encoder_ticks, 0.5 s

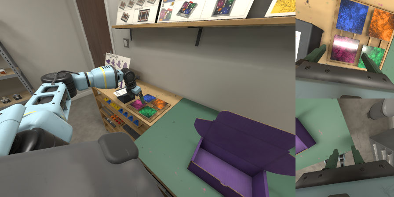R joints 149 50 -119 117 103 -77 60, 460 -245 136, 4 0 -100, 0 -100 0, 40. L joints 134 87 -111 89 87 -68 14, 484 609 70, 29 5 -96, 18 -98 1, 110. Torso joints 384. Base. Head 53 34. Camera 176 71 485, 50 66 -56, 80 -60 0
3747,2622,696,3377,3223,1175,2731,40,3578,3034,784,3064,3043,1275,2207,110,384,0,0,2048,2651,2433

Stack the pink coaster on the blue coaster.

3747,2622,696,3377,3223,1175,2731,40,3521,3022,764,3052,3044,1351,2211,110,384,0,0,2048,2651,2433
